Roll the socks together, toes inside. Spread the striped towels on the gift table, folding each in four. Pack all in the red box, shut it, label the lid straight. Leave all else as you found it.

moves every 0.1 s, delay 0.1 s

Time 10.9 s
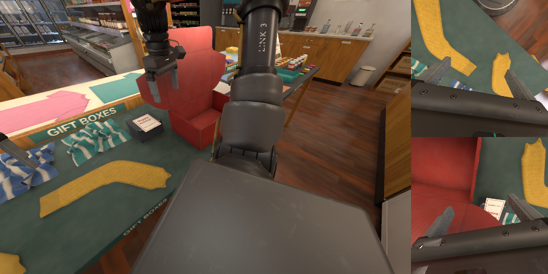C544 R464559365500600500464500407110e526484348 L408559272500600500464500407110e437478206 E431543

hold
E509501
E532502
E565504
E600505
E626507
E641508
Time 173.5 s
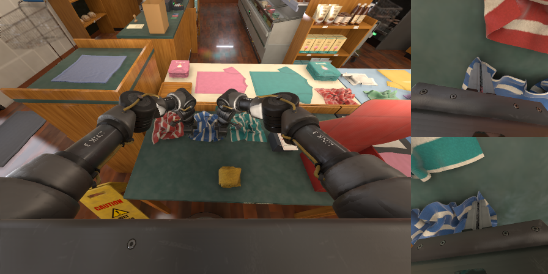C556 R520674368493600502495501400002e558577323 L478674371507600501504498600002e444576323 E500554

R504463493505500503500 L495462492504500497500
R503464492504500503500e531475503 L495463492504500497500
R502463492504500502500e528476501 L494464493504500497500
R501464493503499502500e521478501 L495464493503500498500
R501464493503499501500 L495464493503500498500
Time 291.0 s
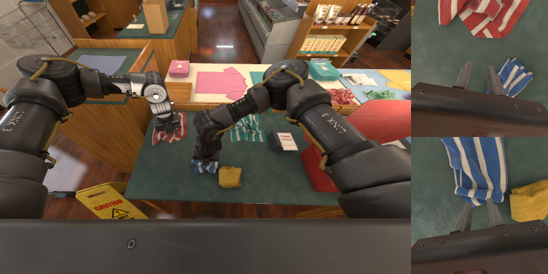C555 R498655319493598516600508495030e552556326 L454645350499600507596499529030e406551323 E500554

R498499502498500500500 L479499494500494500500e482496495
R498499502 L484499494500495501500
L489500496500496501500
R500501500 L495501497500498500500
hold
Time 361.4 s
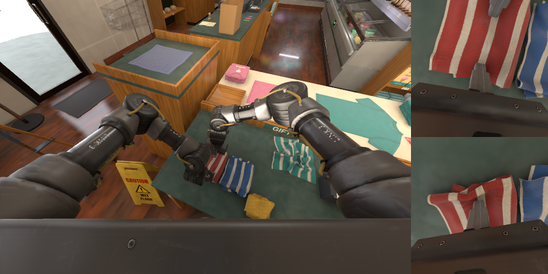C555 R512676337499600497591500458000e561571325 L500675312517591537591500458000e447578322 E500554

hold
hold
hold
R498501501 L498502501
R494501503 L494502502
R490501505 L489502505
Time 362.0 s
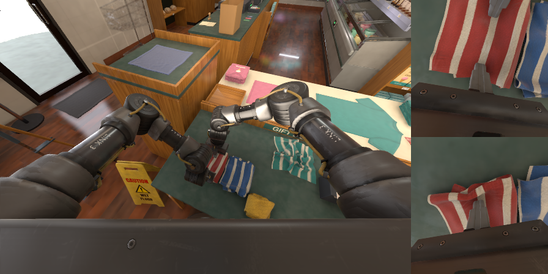C555 R512676337499600497591500458000e561571325 L500675312517591537591500458000e447579322 E500554

R486501506 L486502506
R484501507 L484502507
R484501507 L484502507
R485501507 L484502507
R486501506 L485502507
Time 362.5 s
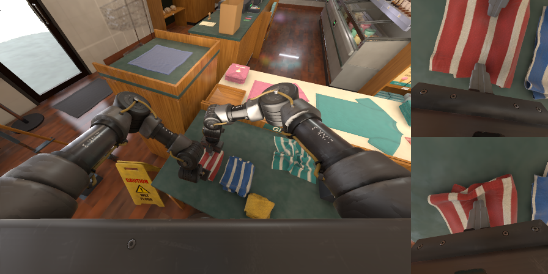C555 R507676339499600497591500458000e555571325 L494675314517591537591500458000e440578323 E500554

R488501506 L488502506
R491501504 L491502505e486504499
L494502503
hold
hold
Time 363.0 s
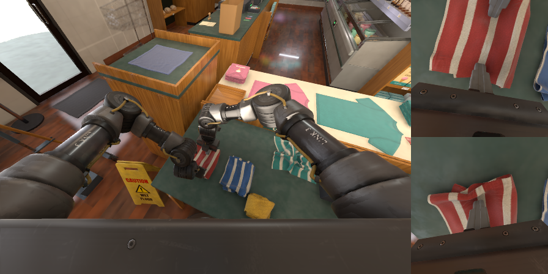C555 R502676341499600497591500458000e549572324 L489675317517591537591500458000e433578324 E500554

hold
hold
R499496501 L499498500
R500491501 L499494500
R500487501 L500491500
R500486500 L500490500
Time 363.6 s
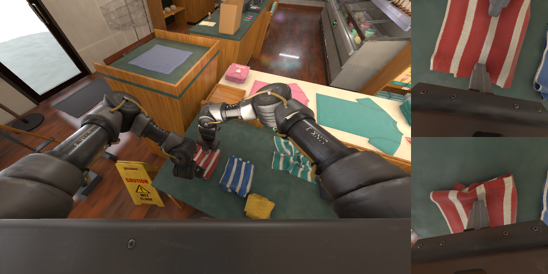C555 R502674341499600497591500458000e550571324 L489674317517591537591500458000e433577324 E500554

R500491499
hold
R500500500 L500500500
hold
hold
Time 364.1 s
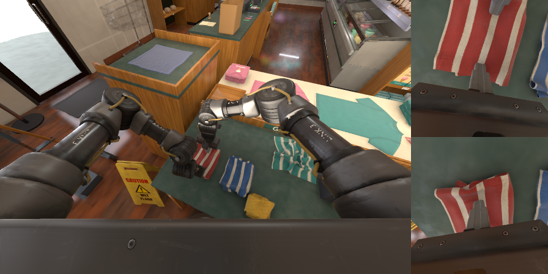C555 R502671341499600497591500458000e551568325 L489671317517591537591500458000e433575324 E500554

R504499500500500500532 L504500498499500501532
R510497501 L508500495497500501500
R516496502501500500500 L513499492496500502500
R520496502502500500500 L515499490495500503500
R521496501 L517499489494500503500
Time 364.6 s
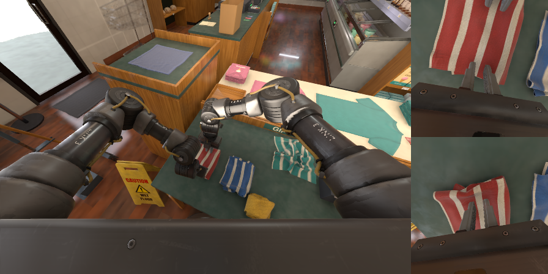C555 R504670342499600497591500458016e554567325 L491671316516592534591500458018e437575324 E500554

R521495502501500499500 L515499489494500503500
R517496502501500499500e512492502 L512500491495500502500
R512497501 L509500494496500501500
L504500497
hold
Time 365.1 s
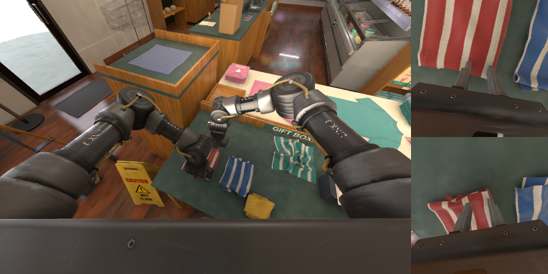C555 R514668343500600500591500458032e562564326 L498671311512596525591500458032e445574324 E500554

hold
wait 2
R503493498500502500500 L500501499
R506486496500505500500 L501502499500500501500
R509477495500509500500 L501503498499500501500
R511472493500511500500 L501504498
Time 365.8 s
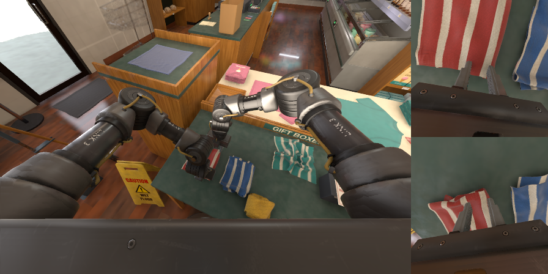C555 R515665342500600500590500455032e564562326 L499671310512596525591500458032e446574323 E500554

R512469492500512500500 L500505498498500501500
R512470492500512499500 L500505498
R509476493500510499500 L501503498
R506483495500507500500 L501502499499500500500
R504492497499504500500 L500501500
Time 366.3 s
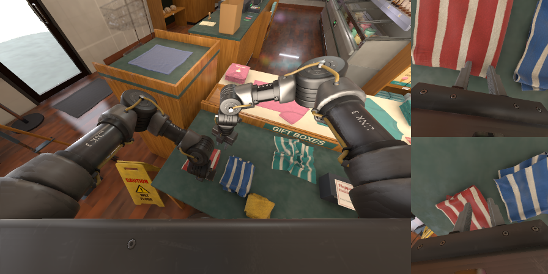C555 R520653339500600500580500440032e573554327 L499673309510597523591500458032e447576323 E500554

hold
hold
hold
hold
R500499500 L500502499
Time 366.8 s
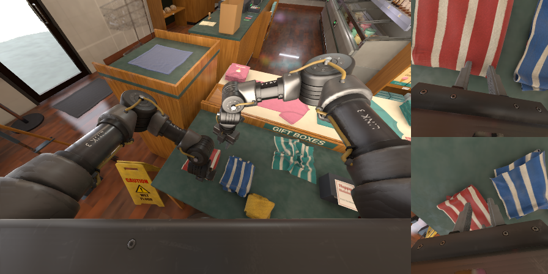C555 R522649338500600500577500436032e574553327 L499674309510597522591500458032e446576323 E500554

L500505500
L500506500
L500505500
L500503500
hold
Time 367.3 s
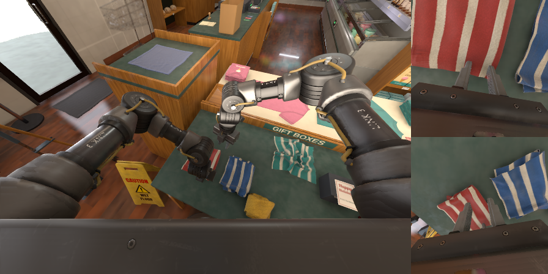C555 R522649338500600500577500436032e574552327 L499675309510597522591500458032e446577323 E500554

hold
L500503500500500500496
hold
hold
L500502500500500500496
hold
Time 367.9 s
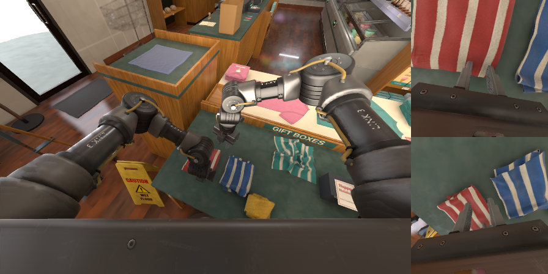C555 R522649338500600500577500436032e574552327 L499675309510597522591500458029e447577323 E500554

L500503500500500500496
hold
L500503500500500500496
hold
L499503500500500500496
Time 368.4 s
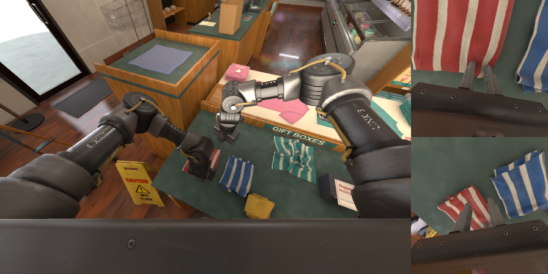C555 R522649338500600500577500436032e574552327 L499675309510597522591500458019e447577323 E500554

hold
L499503501500500500496
hold
L499503501500500500497
hold
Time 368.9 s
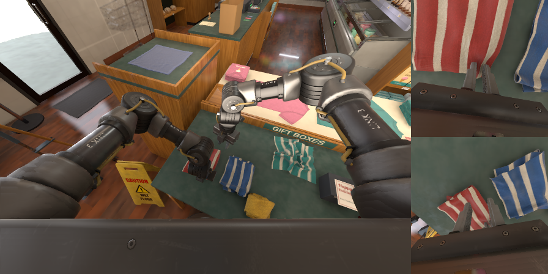C555 R522649338500600500577500436032e574552327 L499675309511597522591500458013e446578323 E500554

L499503500500500501497
hold
L499503500500500501497
hold
hold
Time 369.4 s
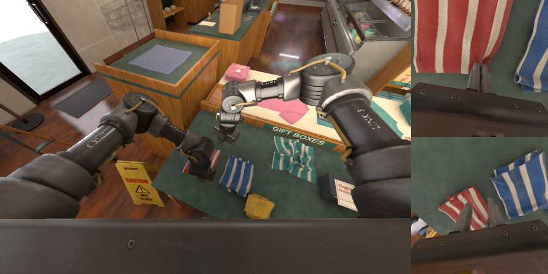C555 R522649338500600500577500436032e574552327 L499675309510597522591500458003e447577323 E500554

hold
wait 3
L501498501500500505500
L504493501500500510500
L507493501502500513500
L508496500504500513500
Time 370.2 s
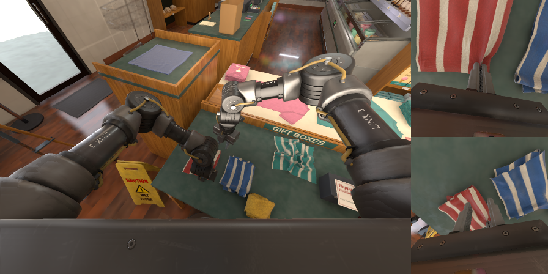C555 R522649338500600500577500436032e575552327 L500674309506597522591503458002e452576322 E500554

L508499498506500512500
L508500497506500511500
L505500498504500507500
hold
L499500501500500501500
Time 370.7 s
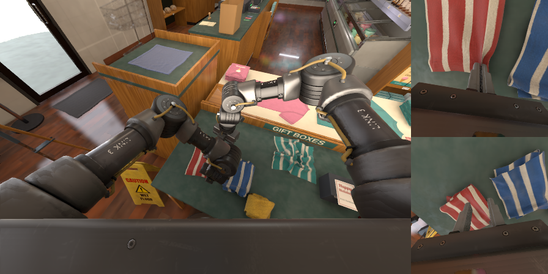C555 R522649338500600500577500436032e574552327 L504673309487595529588525459002e471575316 E500554

hold
hold
hold
L501500499500500500528
hold
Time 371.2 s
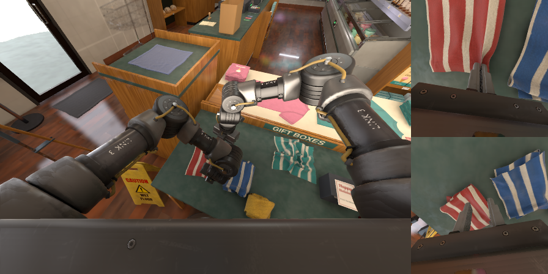C555 R522649338500600500577500436032e574552327 L503673309486595529588526460002e471575316 E500554

L500500500
hold
hold
hold
hold
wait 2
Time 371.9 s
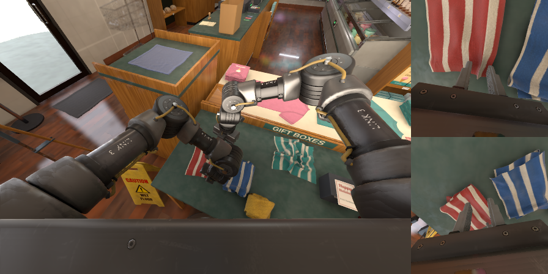C555 R522649338500600500577500436032e574552327 L504673309486595529588526460030e471575316 E500554

hold
L500493499499500498500
L500484498499500496500e493484507
L499476498497499494500e490470511
L498472498496497493500e487465512
L495471501495494493500
L492472503494491494500
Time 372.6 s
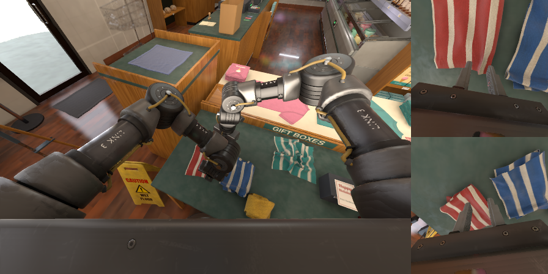C555 R522649338500600500577500436032e574553327 L503665308492596526590518460030e468566320 E500554

L487474507494490495500e471471512
Re501500500 L483475510494489495500e468466511
L478476514494489495500e460471511
L476478515493490495500e452480509
L478484514495492496500
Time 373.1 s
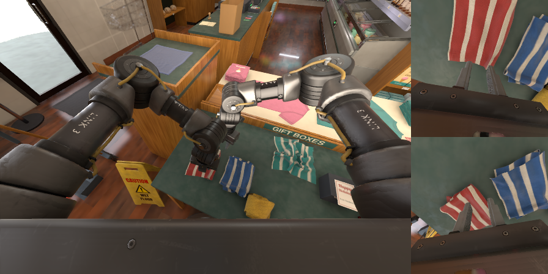C555 R522650338500600500577500436032e574553327 L497652312498599516597506475030e452552325 E500554

L483489511496494497500
L491495506498497498500
hold
hold
hold
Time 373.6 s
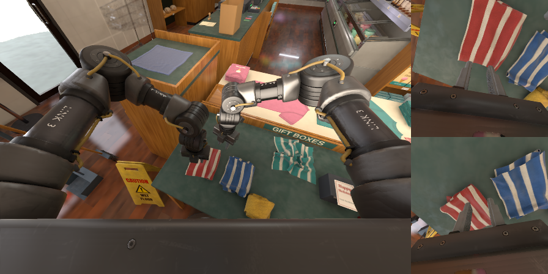C555 R522650338500600500577500436032e574553327 L490648316502599510599500483030e439549327 E500554

L500500500
B500500497
B501500490
B503500478
B505500466
